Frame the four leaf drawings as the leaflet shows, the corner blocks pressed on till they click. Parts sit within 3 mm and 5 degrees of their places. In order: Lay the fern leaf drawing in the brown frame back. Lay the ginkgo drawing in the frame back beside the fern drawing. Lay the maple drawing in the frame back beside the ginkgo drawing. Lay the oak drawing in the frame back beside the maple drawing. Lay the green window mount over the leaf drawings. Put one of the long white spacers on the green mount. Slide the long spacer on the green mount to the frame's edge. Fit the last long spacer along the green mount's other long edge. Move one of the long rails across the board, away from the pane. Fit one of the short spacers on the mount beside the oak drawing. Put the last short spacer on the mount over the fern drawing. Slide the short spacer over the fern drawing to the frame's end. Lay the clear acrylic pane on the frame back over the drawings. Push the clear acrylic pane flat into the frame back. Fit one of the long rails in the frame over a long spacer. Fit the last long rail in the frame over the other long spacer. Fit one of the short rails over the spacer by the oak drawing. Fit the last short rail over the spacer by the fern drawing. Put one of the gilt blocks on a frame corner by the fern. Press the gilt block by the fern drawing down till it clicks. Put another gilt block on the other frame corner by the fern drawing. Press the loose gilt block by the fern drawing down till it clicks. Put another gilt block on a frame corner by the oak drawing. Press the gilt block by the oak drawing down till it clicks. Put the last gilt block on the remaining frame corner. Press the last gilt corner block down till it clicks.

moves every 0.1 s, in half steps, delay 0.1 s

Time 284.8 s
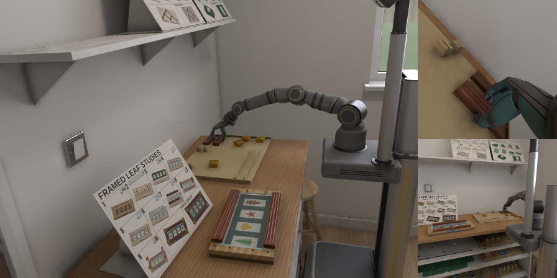C521 R499667686493600502406493533030t513517604i518559606m503560606e597603648

Rt502528491i499483495m500492497
hold
R500490500t503527491i499482494m501490496
R500472500
R500460500
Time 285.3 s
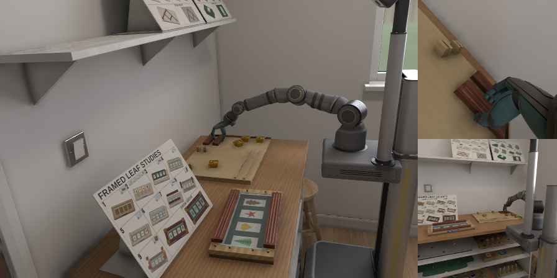C521 R499667686493600502406493533028t513518604i517559605m503559605e597603648

R502456501
R502466501
hold
R500490500
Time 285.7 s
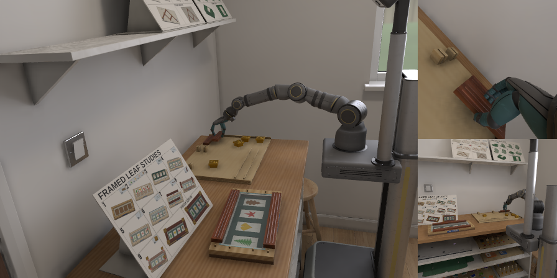C521 R499660686493600502406493533028t513518604i517559605m504559605e598600648

hold
hold
hold
R502476501
R502454501
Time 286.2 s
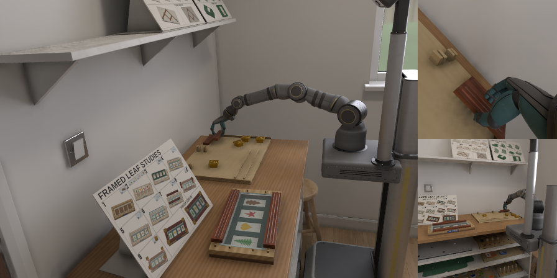C521 R499660686493600502406493533028t513518604i517559605m504559605e598599648

R500428500
R500416500t501527491
R500422500
R500438500
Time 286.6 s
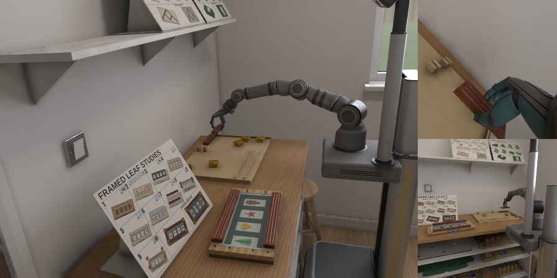C521 R499648686493600502406492533028t513518604i517559605m504559605e598596647

R500462500
hold
hold
R502498501
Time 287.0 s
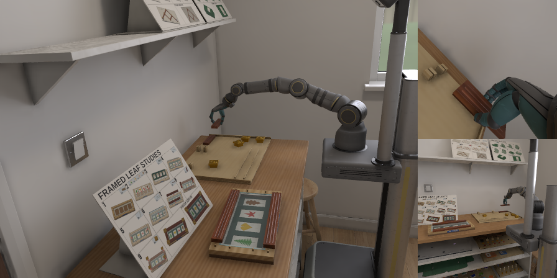C521 R498642686493600502406493533028t512518604i517559605m504559605e598594646

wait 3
R500500496498498499500
R492502476498492499500
R481504436498480499500
R467510375500464500500e492474471
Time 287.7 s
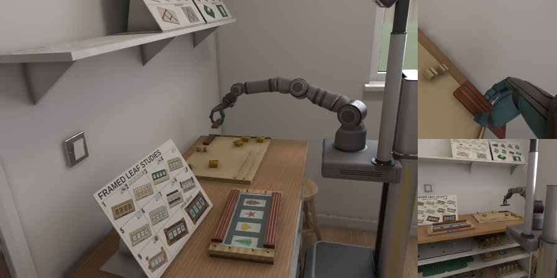C521 R498642685493600502405493532028t512518604i517559605m504559605e598594646

R457516298500440500500e486462448
R461522221501418498500e482454426
R480524162499400497500e479452406
R514524125499388497500e482452390
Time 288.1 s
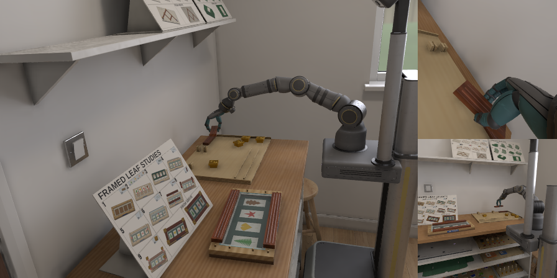C521 R492645657493600500400493503028t512518604i517559605m504559605e596589639

R552520118497384496500e487454376
R587516138499388497500e496460372
R610508175499396497500e507464373
R621502220499408497500e516472380
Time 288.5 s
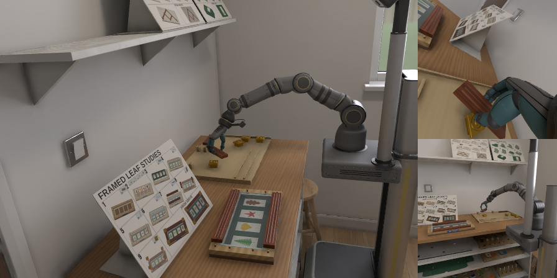C521 R498649595497600497418496443028t512518604i517559605m504559605e594581619

R622494266499420497500e523476390
R616492308499432497500e527482404
R605490347499444497500e528486420
R586490385498456499500e525490439
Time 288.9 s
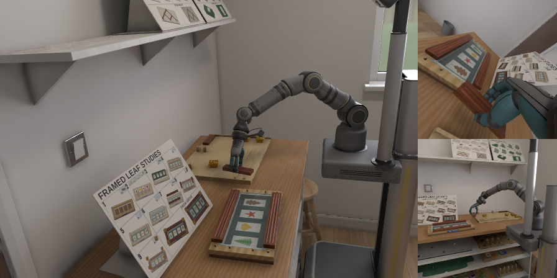C521 R517649552499600497454497411028t512518604i517559605m504559605e598577600

R563490420498468499500e520492456
R540494453498480499500e512496472
R521498477
hold
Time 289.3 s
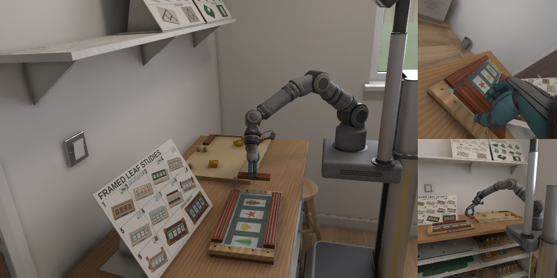C521 R530648536501600496474497403028t512518604i517559605m504559605e601575592

hold
R501498503
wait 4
R500498504
Rt503527491m499491497
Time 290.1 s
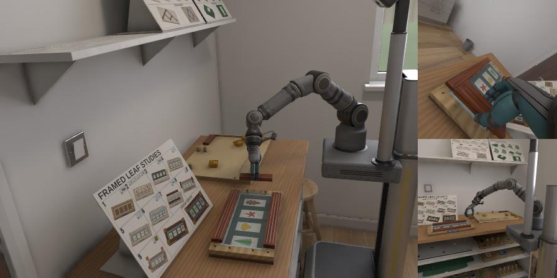C521 R531648535501600496476496403028t512518604i517559605m504559605e602575591

hold
R501498503
hold
hold
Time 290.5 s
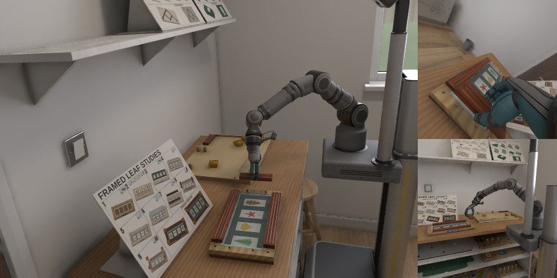C521 R531648535501600496476496403028t513518604i517559605m502559605e602575591

R501524503
R501548503
R501564503
R499558502
R499538502
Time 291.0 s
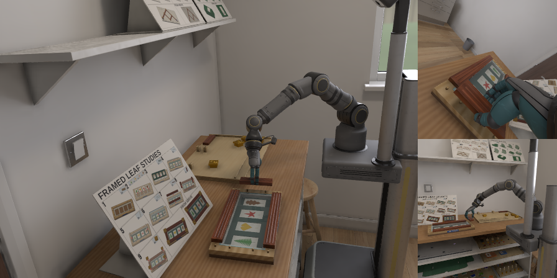C521 R531654535501600496476497403028t513518604i517559605m502559605e600577591

hold
R502504501
hold
hold
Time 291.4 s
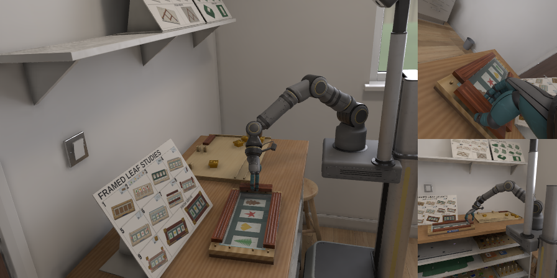C521 R531659535501600496476496403028t513518604i517559605m502559605e598579591

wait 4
R499500502
R499502502498500499500
hold
hold
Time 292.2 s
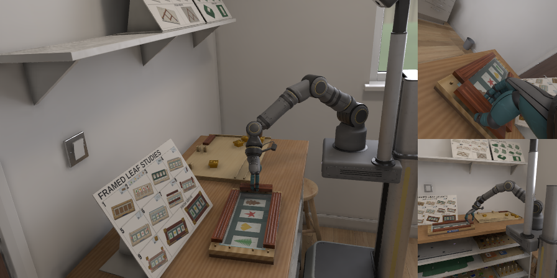C521 R531659535501600496476496403028t513518604i517559605m502559605e598579591

hold
Rt501527491i501482494m501491498
hold
hold
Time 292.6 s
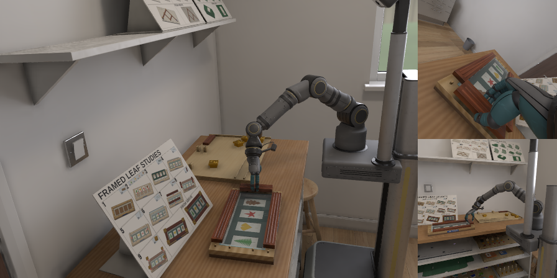C521 R531659535502600495476496403028t512518604i518559605m502559605e598579591

hold
hold
hold
R502498501498502499500t505527491m501489496
hold
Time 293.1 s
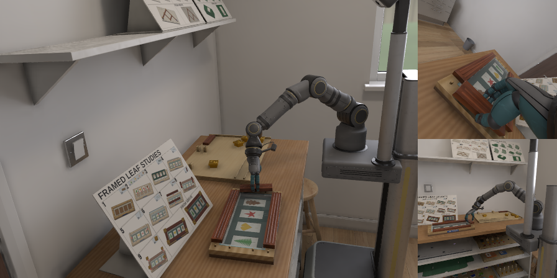C521 R531659535502600495476496403028t510518604i519558605m503560606e598579591

R502498501496502498500
hold
hold
hold
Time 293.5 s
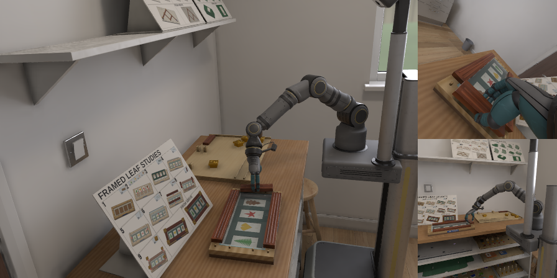C521 R531659535502600494475495403028t512518604i519558605m504560606e598579592

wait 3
Rt505527491
hold
hold
R499498502500502500500
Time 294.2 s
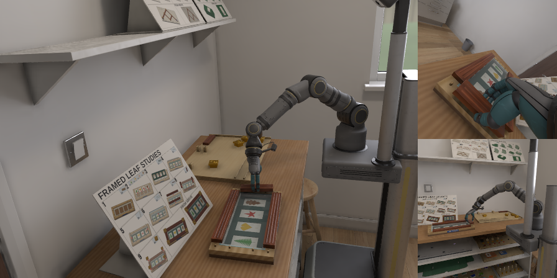C521 R531659535502600494475495403028t513518604i519558605m504559605e598579592

R499498502500504500500
hold
hold
hold
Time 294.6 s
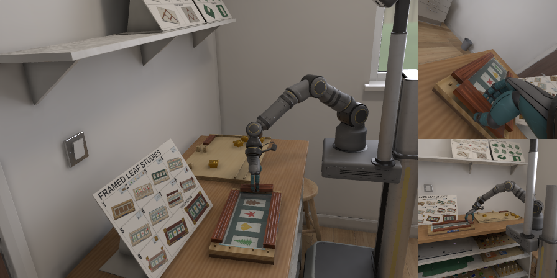C521 R531659535502600494473495404028t514518604i519558605m504559605e598579592

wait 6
R501498503501498503500
R501498503500498504500
R501500503
R501502503
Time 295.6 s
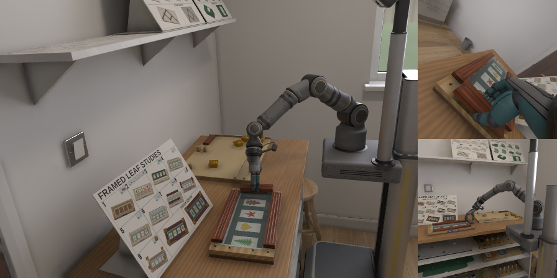C521 R531659535501600494474494404028t514518604i519558605m504559605e598579592

R501508503
R501512503
R499512502
R501512503
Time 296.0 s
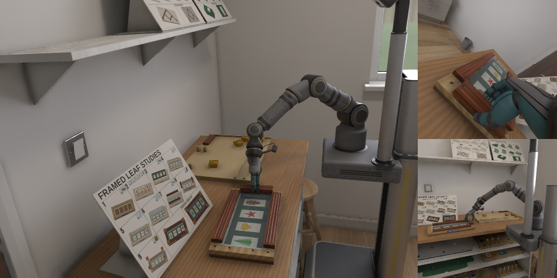C521 R531660535500600494474494404028t514518604i519558605m504559605e598579592

R501512503
R501512503
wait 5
R501504503
R501496503500500500500
hold
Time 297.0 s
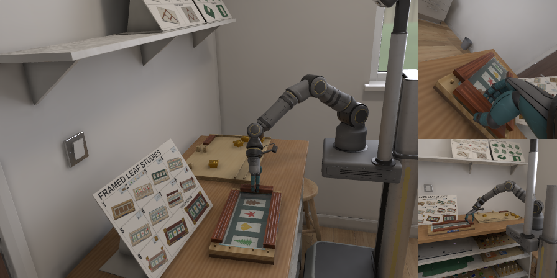C521 R531660535500600494474494404028t514518604i519558605m504559605e598579592

R501496503
hold
hold
hold
hold
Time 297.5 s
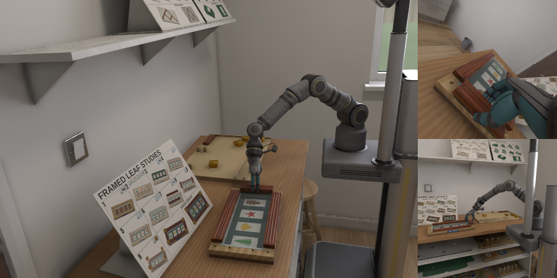C521 R531660535500600494474494404028t514518604i519558605m504559605e598579592

R499498502
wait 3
R499498502
R497498501
hold
hold
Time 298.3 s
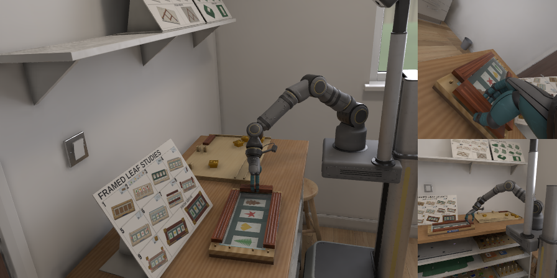C521 R530660535500600494474494404028t514518604i519558605m504559605e598579592

R499502502
R499504502
R499508502502500501500
R501508503
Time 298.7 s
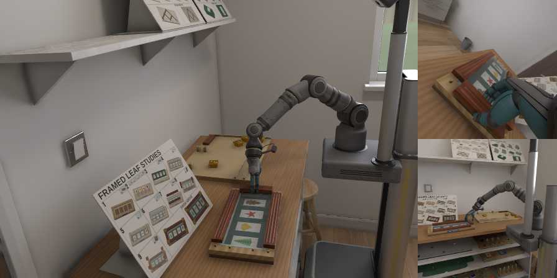C521 R530661535500600494474494404028t514518604i519558605m504559605e598579592

R501508503
hold
hold
hold
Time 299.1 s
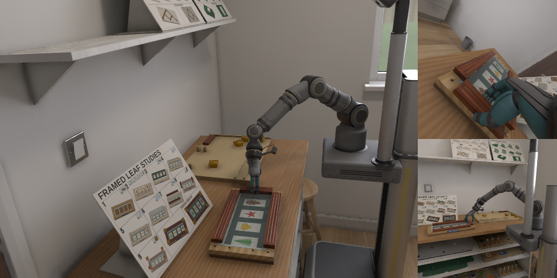C521 R530662535500600495474495404028t514518604i519558605m504559605e598580592

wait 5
Rt501515497i498491498m500496499
Rt500501500i500499500m500499500
Rt500499500i500501500m500501500
Rt500499500i501501500m500502500
Rt500499500i500502500m500502500
Rt500498500i500502500m500503500
Rt499494500i500507500m500506500
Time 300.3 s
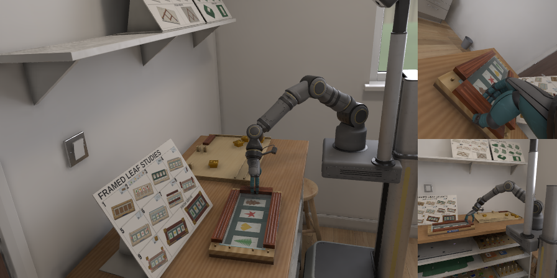C521 R530662535500600495474495404033t514515605i519561605m504561606e597580592

Rt499496500i499505500
Rt499498500
Ri499501500
R502490501t499501500
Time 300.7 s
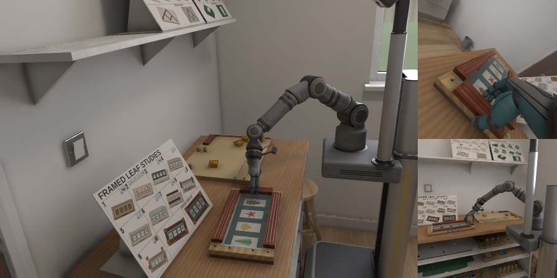C521 R530662535500600495474495404043t514511605i519566605m504567606e597580592

R502474501
R502466501
hold
hold
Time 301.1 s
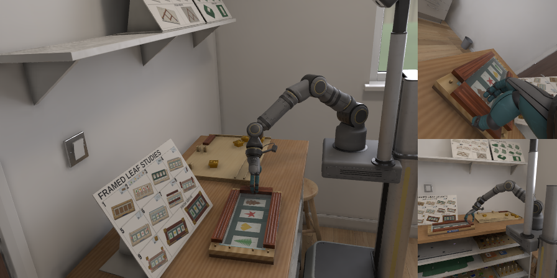C521 R530659535500600495474495404043t513512605i518566605m504567606e598578592

R499496502
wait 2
Ri500501500
Rt513506500i500509500m500504501
Rt534523495i501527495m500515501
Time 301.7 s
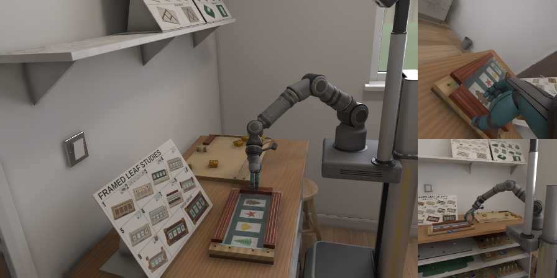C521 R530658535500600495474495404043t513512605i518566605m504567606e599578592

Rt544542481i503539487m500543494
Rt532555467i504543477m500548487
Rt498558461i503525484m500539483
Rt488538473i502514488
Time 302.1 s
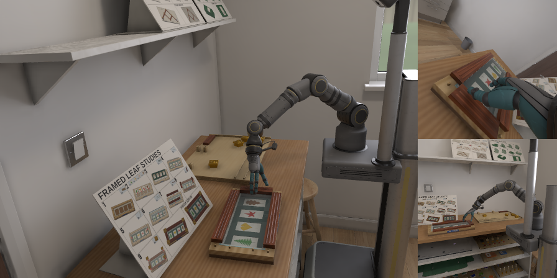C521 R530658535500600495474495404045t559549589i521606594m504606602e599578592

Rt489519486i500503497m500509492
Rt496503499i500498502m500498501
Rt497493508i501490509m500458517
Rt491487514i502480515m501418500
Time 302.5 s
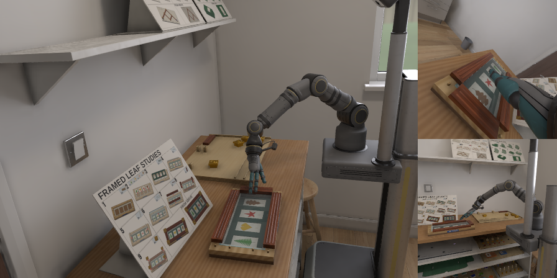C521 R530658535500600495474495404023t549586563i522618585m503624590e599578592

Rt483483513i502483512m501420465
Rt482487509i501488507m500452451
Rt488492503i500492504
Rt495497501i500494503
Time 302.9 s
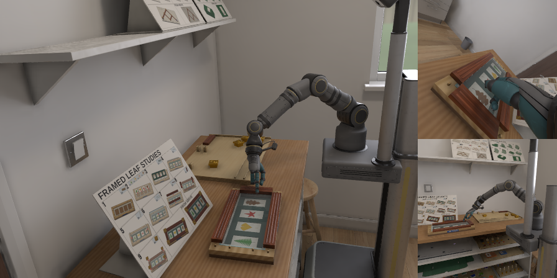C521 R530658535500600495474495404000t533570579i524599599m504535569e599578592

Rt499498500m500500494
R497496505500502500500t500498500m500501496
R482488522499508502500
R464476544497518501500t499499500
